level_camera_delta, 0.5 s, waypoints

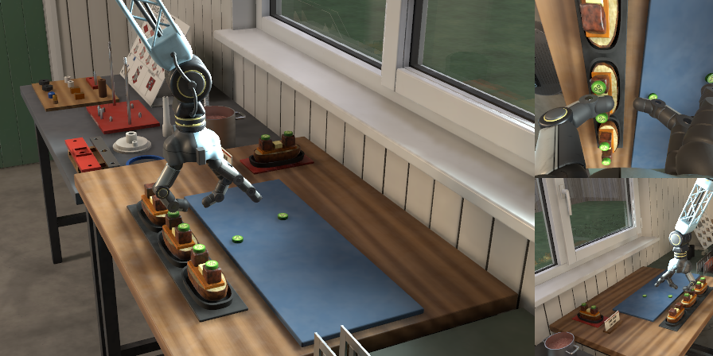R -145 708 1407, 2 100 1, 92 -2 39, 29, tips 0 -27 158, 30 123 158, 0 25 161, -30 123 158. Base. Camera 800, 0 42 91, 100 0 0

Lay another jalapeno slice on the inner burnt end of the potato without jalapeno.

R583539500500500500501t500500500i500501499m500500500r500501499 B500500500
